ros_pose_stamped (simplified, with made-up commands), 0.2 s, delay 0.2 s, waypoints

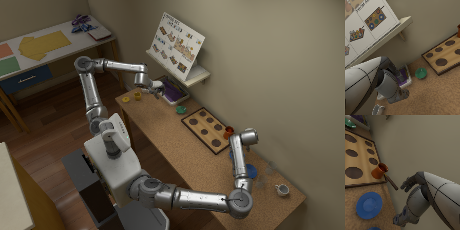R 752 -264 165, 16 -12 -98, 80 60 6, 76, tips 11 5 134, 26 97 136, 7 97 135, -11 44 71. L 552 345 214, 8 1 -100, -99 -9 -8, 13, tips 15 -30 134, 16 -72 136, 7 -47 80, -11 -44 72. Base. Camera -116 -690 1360, 40 54 -74, 79 -61 -1
right_pose: {position: {x: 0.7522, y: -0.2636, z: 0.1655}, orientation: {x: 0.449, y: 0.888, z: -0.015, w: 0.100}}
right_gripper: {position: 0.0765}
right_thumb: {thumb_x: 0.0111, thumb_y: 0.0046, thumb_z: 0.1339}
right_index: {index_x: 0.0258, index_y: 0.0973, index_z: 0.1356}
right_middle: {middle_x: 0.0072, middle_y: 0.0972, middle_z: 0.1355}
right_ring: {ring_x: -0.0106, ring_y: 0.0437, ring_z: 0.0712}
left_pose: {position: {x: 0.5521, y: 0.3450, z: 0.2137}, orientation: {x: -0.736, y: 0.675, z: -0.027, w: 0.031}}
left_gripper: {position: 0.0132}
left_thumb: {thumb_x: 0.0152, thumb_y: -0.0298, thumb_z: 0.1339}
left_index: {index_x: 0.0163, index_y: -0.0715, index_z: 0.1356}
left_middle: {middle_x: 0.0067, middle_y: -0.0468, middle_z: 0.0801}
left_ring: {ring_x: -0.0107, ring_y: -0.0436, ring_z: 0.0716}
base: {forward: 0.0000, left: 0.0000, turn_left: 0.000}

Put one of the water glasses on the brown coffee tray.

right_pose: {position: {x: 0.7584, y: -0.3214, z: 0.1643}, orientation: {x: 0.336, y: 0.936, z: -0.017, w: 0.105}}
right_thumb: {thumb_x: 0.0114, thumb_y: 0.0038, thumb_z: 0.1339}
right_index: {index_x: 0.0251, index_y: 0.0971, index_z: 0.1356}
right_middle: {middle_x: 0.0072, middle_y: 0.0965, middle_z: 0.1355}
right_ring: {ring_x: -0.0107, ring_y: 0.0439, ring_z: 0.0709}
left_pose: {position: {x: 0.5524, y: 0.3458, z: 0.2136}, orientation: {x: -0.734, y: 0.678, z: -0.029, w: 0.033}}
left_gripper: {position: 0.0131}
left_thumb: {thumb_x: 0.0151, thumb_y: -0.0304, thumb_z: 0.1340}
left_index: {index_x: 0.0165, index_y: -0.0710, index_z: 0.1349}
left_middle: {middle_x: 0.0066, middle_y: -0.0469, middle_z: 0.0803}
left_ring: {ring_x: -0.0107, ring_y: -0.0438, ring_z: 0.0705}
base: {forward: -0.0001, left: -0.0002, turn_left: 0.000}
